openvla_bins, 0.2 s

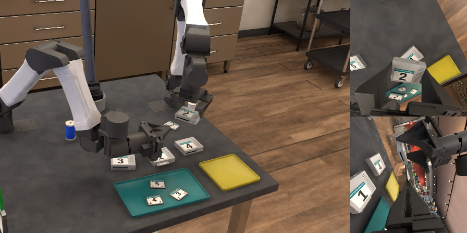R -25 34 1396, 89 -14 43, 12 -85 -52, 2. L 49 -15 1500, -12 88 46, 91 29 -30, 69. Camera 857, 11 -85 -51

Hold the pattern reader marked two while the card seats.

130 129 125 124 139 134 0 135 130 105 126 151 142 218
